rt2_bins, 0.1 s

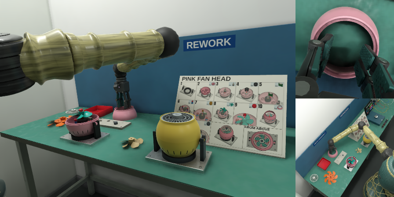R 753 -528 80, 0 0 -100, 76 65 0, 50. Base. Camera -431 -467 366, 96 -18 -21, -19 -98 -7

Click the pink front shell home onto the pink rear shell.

0 128 128 123 128 128 128 142 128 128 128
